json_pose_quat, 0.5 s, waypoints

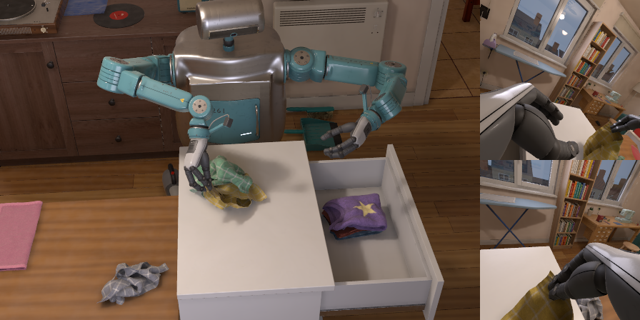R 605 -81 336, 33 34 -88, 76 -65 3, 0, tips 13 42 126, 21 49 125, 4 52 125. L 518 267 402, 0 -95 -32, -100 0 0, 41, tips 15 -19 124, 15 -77 126, 4 -74 126. Base. Camera 1986 -29 1600, -76 2 -65, 5 100 -2
{"right": {"position": [0.605, -0.081, 0.336], "rotation": [0.087, -0.879, -0.411, -0.227], "gripper": 0.000, "thumb": [0.013, 0.042, 0.126], "index": [0.021, 0.049, 0.125], "middle": [0.004, 0.052, 0.125]}, "left": {"position": [0.518, 0.267, 0.402], "rotation": [0.414, 0.574, -0.574, 0.412], "gripper": 0.041, "thumb": [0.015, -0.019, 0.124], "index": [0.015, -0.077, 0.126], "middle": [0.004, -0.074, 0.126]}, "base": [0.000, 0.000, 0.000]}

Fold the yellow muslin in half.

{"right": {"position": [0.616, -0.082, 0.408], "rotation": [0.136, -0.800, -0.512, -0.281], "thumb": [0.016, 0.053, 0.123], "index": [0.020, 0.043, 0.123], "middle": [0.004, 0.049, 0.124]}, "left": {"position": [0.532, 0.247, 0.388], "index": [0.014, -0.077, 0.125], "middle": [0.004, -0.075, 0.126]}}
